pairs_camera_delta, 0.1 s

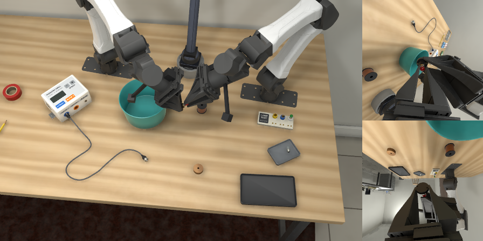R -10 -46 1218, 76 43 48, 3 -77 64, 29. L 23 -52 1205, -81 33 48, -58 -41 -70, 14. Camera 1188, -1 -52 -86

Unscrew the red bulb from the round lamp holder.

R: position x=+0 y=+0 z=+0 grip=-5 | L: position x=+0 y=+0 z=+0 rotation rx=+0.0 ry=+0.0 rz=-0.1 grip=-3
